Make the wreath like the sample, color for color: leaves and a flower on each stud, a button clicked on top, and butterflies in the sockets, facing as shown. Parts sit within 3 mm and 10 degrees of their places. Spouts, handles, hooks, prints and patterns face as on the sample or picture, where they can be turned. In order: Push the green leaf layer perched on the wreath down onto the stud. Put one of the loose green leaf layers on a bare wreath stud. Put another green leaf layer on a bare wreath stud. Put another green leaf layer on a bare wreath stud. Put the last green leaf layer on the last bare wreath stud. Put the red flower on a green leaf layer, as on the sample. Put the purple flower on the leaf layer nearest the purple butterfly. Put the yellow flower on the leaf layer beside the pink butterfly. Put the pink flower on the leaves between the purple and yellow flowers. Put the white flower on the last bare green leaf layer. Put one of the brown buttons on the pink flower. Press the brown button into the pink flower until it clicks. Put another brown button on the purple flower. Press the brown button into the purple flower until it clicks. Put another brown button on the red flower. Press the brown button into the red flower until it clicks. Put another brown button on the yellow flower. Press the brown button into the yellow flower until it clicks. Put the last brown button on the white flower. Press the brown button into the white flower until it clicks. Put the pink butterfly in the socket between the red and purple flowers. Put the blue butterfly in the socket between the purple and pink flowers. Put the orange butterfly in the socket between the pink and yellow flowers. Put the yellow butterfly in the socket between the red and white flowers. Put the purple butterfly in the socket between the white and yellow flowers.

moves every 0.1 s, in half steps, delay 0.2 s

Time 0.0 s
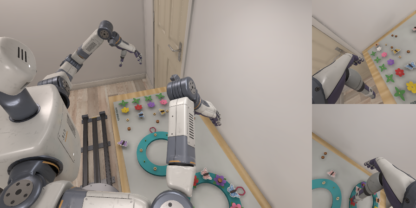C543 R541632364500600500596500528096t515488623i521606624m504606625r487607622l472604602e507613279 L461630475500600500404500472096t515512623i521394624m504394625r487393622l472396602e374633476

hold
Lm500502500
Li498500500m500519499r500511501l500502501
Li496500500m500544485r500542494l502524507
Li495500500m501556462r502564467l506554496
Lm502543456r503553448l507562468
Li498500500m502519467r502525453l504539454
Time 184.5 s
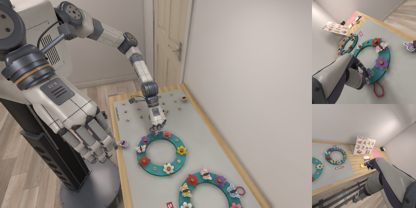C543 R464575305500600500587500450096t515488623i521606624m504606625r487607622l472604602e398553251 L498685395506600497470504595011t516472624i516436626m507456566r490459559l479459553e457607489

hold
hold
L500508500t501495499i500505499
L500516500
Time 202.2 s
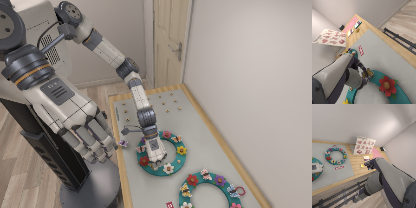C543 R464575305500600500587500450096t515488623i521606624m504606625r487607622l472604602e398553251 L497683347509600497470505595011t515472624i516435625m507456567r490459559l478459553e461624448

L500516500
L500516500
L499512502
hold
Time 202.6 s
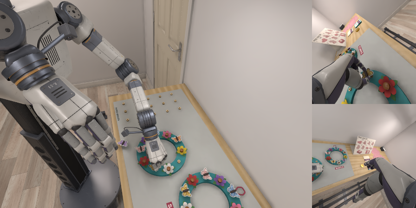C543 R464575305500600500587500450096t515488623i521606624m504606625r487607622l472604602e398553251 L497686346509600498469505595011t516472624i515436625m507456567r490459559l478459553e460624448

hold
L500502500
hold
L500504500
L500512500
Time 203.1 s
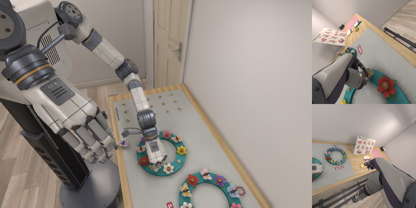C543 R464575305500600500587500450096t515488623i521606624m504606625r487607622l472604602e398553251 L497687346509600498469505595011t516472624i515436625m507456567r490459559l478459553e460625447

L500516500
hold
hold
hold
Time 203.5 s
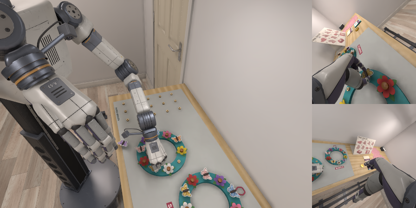C543 R463575305500600500587500450096t515488623i521606624m504606625r487607622l472604602e398553251 L497688346509600497469505595011t516472624i515435625m507456567r490459559l478459553e460625447

L499506502500500500500t500498500i500502500
L499504502t500499500i500501500
L499502502t500502500i500498500
L500498500t500504500i500496500
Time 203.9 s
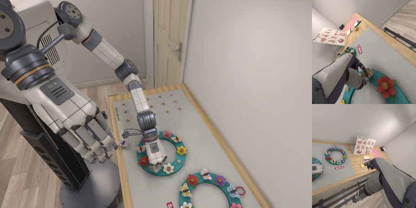C543 R463575305500600500587500450096t515488623i521606624m504606625r487607622l472604602e398553251 L497688346509600497469506595011t516472624i515435625m507456567r490459559l478459553e460625447

L500480500t500507500i500493500m500500502r500500502l500500501e511490506
L499462504t500508500i500493500r500502503l500501504
L492454525t500504500i500496500r500502503
L478462548i500499500m500501505r500502503l501501504
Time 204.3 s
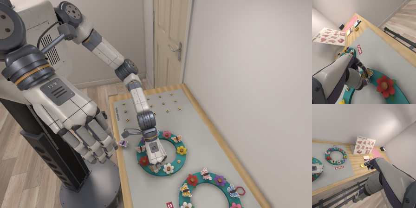C543 R464575305500600500587500450096t515488623i521606624m504606625r487607622l472604602e398553251 L497687346509600497469505595017t515476624i515431626m507456567r490459559l478459553e460624447

L460478573r500500502
L440490582m499501505r500500502
L427498577499492502500r500500502l500500501
L425500562499480504500r500500502
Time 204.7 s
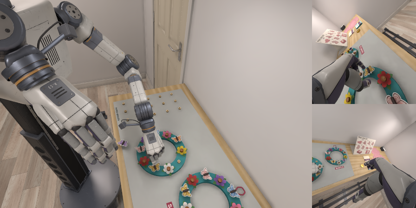C543 R464575305500600500587500450096t515488623i521606624m504606625r487607622l472604602e397553251 L493679354510600497469506595023t515480624i515427626m507457572r490461563l479461558e460623458

L438502543500460506500
L455502530499440508500r500499501
L467500519497430510500
L472500516495426509500
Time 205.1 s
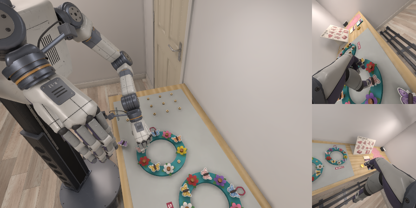C543 R464575305500600500587500450096t515488623i521606624m504606625r487607622l472604602e397553251 L479679368508600498457505590022t515480624i515427626m506457574r490461565l478461559e448626471

L474500515493426508500
L476500515493426508500e413538464
L477502514492428506500e416532460
L477502514492428504500e416528454
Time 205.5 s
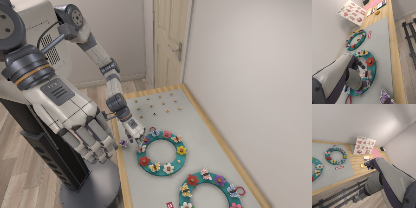C543 R464575305500600500587500450096t515488623i521606624m504606625r487607622l472604602e397553251 L473679371502600497420504559022t515480624i515427626m506457574r490460566l478461559e429636468

L477502514491428503500e415522450
L477500514491428503500e423516446
L475502513491426501500e448512454
L475502513491426501500e456508452
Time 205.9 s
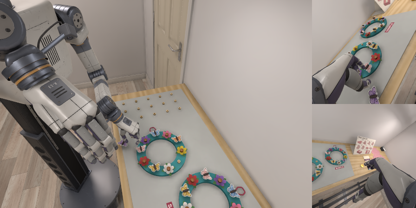C543 R464575305500600500587500450096t515488623i521606624m504606625r487607622l472604602e398553251 L469679374501600492402503520022t515480624i515427626m506457574r490460566l478461559e413641460

L475502513490428499500e449506448
L475502513490428497500e439502442
L470504514491428495500e437498440
L470504514491428495500e447496443
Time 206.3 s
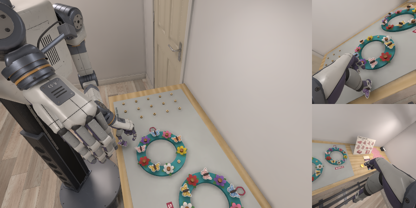C543 R464575305500600500587500450096t515488623i521606624m504606625r487607622l472604602e398553251 L464679377507599486406501465022t515480624i515427626m506457574r490460566l478461559e402643450

L467506517491430495500e474498456
L467508517494430494500e503502472
L470516516494440494500e519502485
L474522515496452494500e510502489
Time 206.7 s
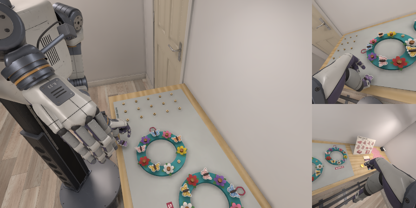C543 R463575305500600500587500450096t515488623i521606624m504606625r487607622l472604602e398553251 L458680380518597485434500424022t515480624i515427626m506457574r490460566l478461559e392642440

L484516510499474497500e501500492
L491508503500490500500
hold
hold
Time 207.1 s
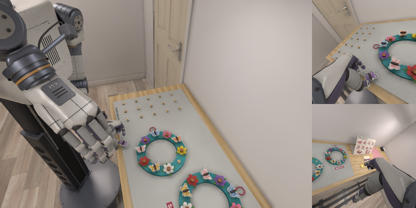C543 R464575305500600500587500450096t515488623i521606624m504606625r487607622l472604602e398553251 L453683383526596489463500407022t515480624i515427626m506457574r490460566l478461559e394643437

hold
L505506497e510502501
L508514494e519502500
L511524493e520502498
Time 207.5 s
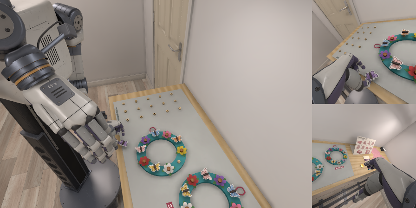C543 R464575305500600500587500450096t515488623i521606624m504606625r487607622l472604602e398553251 L453683383525596490463500407022t515480624i515427626m506457574r490460566l478461559e393643437

L511530493
L505530497
L501524498
L500514500
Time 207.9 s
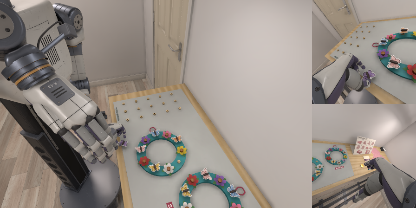C543 R464575305500600500587500450096t515488623i521606624m504606625r487607622l472604602e398553251 L455688382525596490463500407022t515480624i515427626m506457574r490460566l478461559e397643437

hold
hold
L500500500
hold
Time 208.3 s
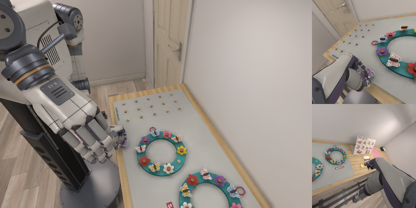C543 R464575305500600500587500450096t515488623i521606624m504606625r487607622l472604602e398553251 L455691381525596490463500407022t515480624i515427626m506457574r490460566l478461559e397643437

Lt500496500i500506500
hold
Lt500496500i500506500
Lt500496500i500506500
Li500506500
Lt499501500i500506500
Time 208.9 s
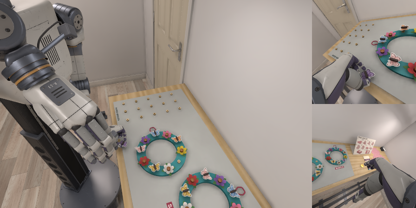C543 R464575305500600500587500450096t515488623i521606624m504606625r487607622l472604602e398553251 L455691381525596490463500407016t515476624i515432626m506457574r490460566l478461559e397643437

Lt499500500i500503499
Lt500496499i501506498m500499499r500500499
L500500500t501494499i501506498m501500497r500500497l501500497
L500496500t501493499
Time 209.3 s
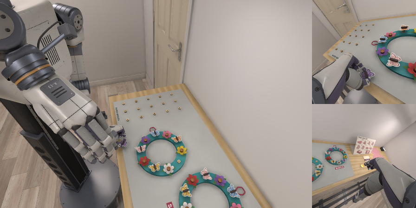C543 R464575305500600500587500450096t515488623i521606624m504606625r487607622l472604602e398553251 L455691381525596490463500407014t515475624i515436626m506457574r490460566l478461559e397643437

L500484500m500500497r500500497
L500468500t500495499i500504499m500500497r500500497l500500498
L505454497500510500500t500496499m500500497r500499498l500499498
L516446495500530500500m500500497
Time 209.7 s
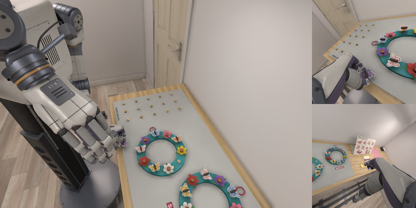C543 R464575305500600500587500450096t515488623i521606624m504606625r487607622l472604602e398553251 L455690381525596490463500407012t515474624i516438625m507457572r490460563l479460557e396643437

L530450493500550500500r500499499e544504552
L538464491500566500500e560502568
L545478489500576500500e568496576
L546486487500578500500e569490581
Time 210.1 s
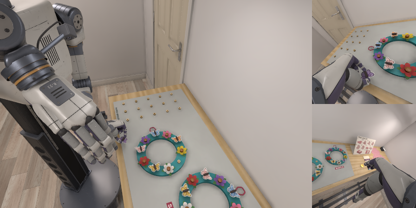C543 R463575305500600500587500450096t515488623i521606624m504606625r487607622l472604602e398553251 L457680380523596485447499415012t515474624i515438625m507456568r490459561l479459555e400643441

L544492487498576499500e571482580
L540496486498578499500e575476579
L540498486498578499500e580468578
L540498488500578500500e584460573
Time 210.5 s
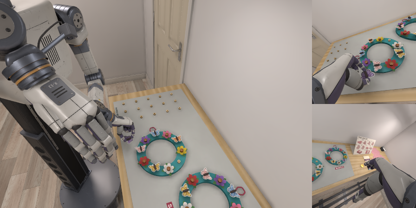C543 R464575305500600500587500450096t515488623i521606624m504606625r487607622l472604602e398553251 L466677378513596476412500452012t515474624i515438625m507456568r490459560l479459555e414642456

L542498488500578500500t500495499e588452566
L540500486500578500500t500494499i501505499e591446557
L540502486497578501500r499499499l500500499e594440547
L543500484497578501500m500499499e598434536
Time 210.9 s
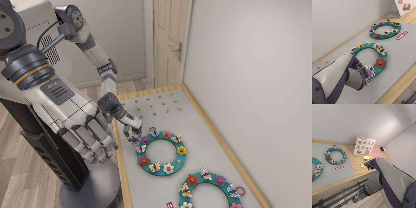C543 R464575305500600500587500450096t515488623i521606624m504606625r487607622l472604602e398553251 L473676375499596473400500504012t515474624i515438625m507456568r490459560l479459555e430634470

L543500484499578502500e601430520
L545500483499578502500e604426504
L547500484499576502500e602424489
L550500482497570501500e597426472
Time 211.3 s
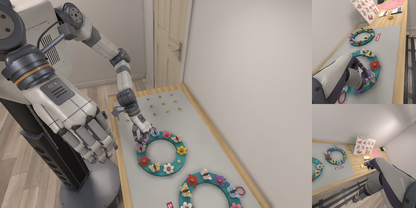C543 R464575305500600500587500450096t515488623i521606624m504606625r487607622l472604602e398552251 L480676372485596478416499554012t515474624i516438625m507456567r490458560l478459554e449622477

L555498480497564501500e586436454
L572500473500556500500
L587498465500544500500
L601498459498526499500
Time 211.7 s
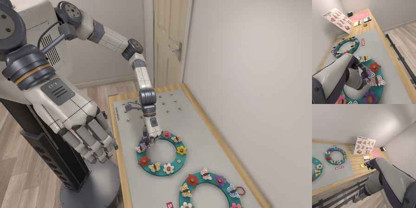C543 R464575305500600500587500450096t515488623i521606624m504606625r487607622l472604602e398553251 L489677369475596487451499587012t515474624i516438625m507455567r490458560l478459554e467608473

L608500457
L613502456
L603508462
L581518469
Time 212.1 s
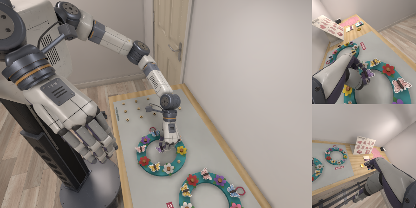C543 R464575305500600500587500450096t515488623i521606624m504606625r487607622l472604602e398553251 L508676362473596492470500595012t515474624i516438625m507455567r490458560l478459554e476606456

L550526480
L523520493
hold
L501502503t501497499i500504499
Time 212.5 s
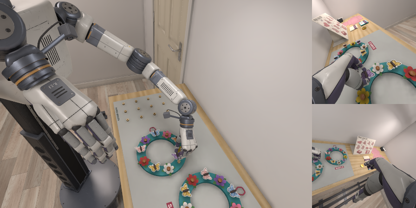C543 R464575305500600500587500450096t515488623i521606624m504606625r487607622l472604602e398553251 L525679356473596492470500595012t515474624i516438625m507455567r490458560l478459554e478606436

hold
Lm500501501l501500501
Lr500500501
L500504500498498499500t500496500
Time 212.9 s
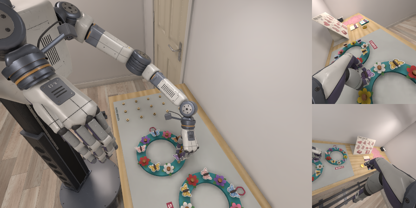C543 R464575305500600500587500450096t515488623i521606624m504606625r487607622l472604602e398553251 L526680356474596492470500595012t515474624i515438625m507455567r490458560l478459554e477606434

L501510503494496498500
L503514503492496498500
L506516502491496495500
L502516501
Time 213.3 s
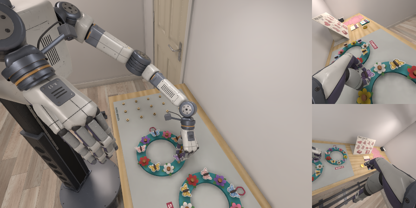C543 R464575305500600500587500450096t515488623i521606624m504606625r487607622l472604602e398553251 L526681355474596490469502595012t515474624i515438625m507456567r490458561l479459555e477607435

L500516500496498499500
L501514498
L500518500
L500514500
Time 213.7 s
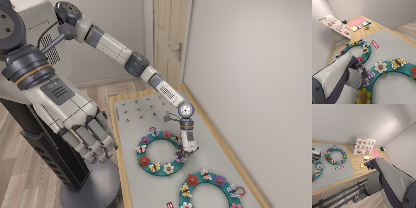C543 R464575305500600500587500450096t515488623i521606624m504606625r487607622l472604602e398553251 L527684356476596485467506594012t515474625i515438625m507456568r490458561l479459555e475609435

hold
hold
L500510500
L500516500
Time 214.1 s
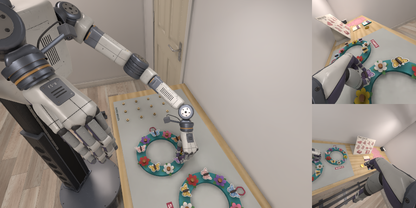C543 R464575305500600500587500450096t515488623i521606624m504606625r487607622l472604602e398553251 L527686355476596485467507594012t515474625i515438625m507456568r490458561l479459555e475610433

L497516501
Lt500495499
Lt500494499i501505499r500500499
Lm500500499l500500499
